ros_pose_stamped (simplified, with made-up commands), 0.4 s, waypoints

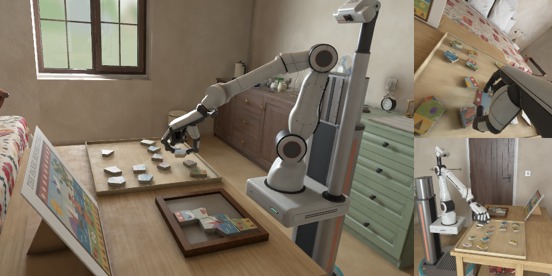R 453 -213 54, 2 -2 -100, 91 -42 2, 27, tips 24 34 155, 24 100 157, 9 64 89, -14 60 80, -31 59 72. Base. Camera 931 988 529, -42 -86 -30, -90 43 7
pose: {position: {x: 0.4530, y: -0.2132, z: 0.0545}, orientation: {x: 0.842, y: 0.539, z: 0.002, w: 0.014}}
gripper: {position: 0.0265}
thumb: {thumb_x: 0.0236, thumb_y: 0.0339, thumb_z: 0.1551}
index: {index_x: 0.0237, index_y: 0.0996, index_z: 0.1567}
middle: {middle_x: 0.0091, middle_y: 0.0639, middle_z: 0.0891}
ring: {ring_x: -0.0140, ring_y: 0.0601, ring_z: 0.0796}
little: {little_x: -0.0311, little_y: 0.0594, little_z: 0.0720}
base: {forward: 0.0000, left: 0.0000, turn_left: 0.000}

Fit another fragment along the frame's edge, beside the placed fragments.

pose: {position: {x: 0.5085, y: -0.0706, z: 0.0562}, orientation: {x: 0.933, y: 0.360, z: 0.003, w: 0.011}}
gripper: {position: 0.0115}
thumb: {thumb_x: 0.0243, thumb_y: 0.0466, thumb_z: 0.1510}
index: {index_x: 0.0245, index_y: 0.0894, index_z: 0.1529}
middle: {middle_x: 0.0091, middle_y: 0.0640, middle_z: 0.0891}
ring: {ring_x: -0.0142, ring_y: 0.0597, ring_z: 0.0800}
little: {little_x: -0.0302, little_y: 0.0588, little_z: 0.0727}
base: {forward: -0.0001, left: -0.0002, turn_left: 0.000}
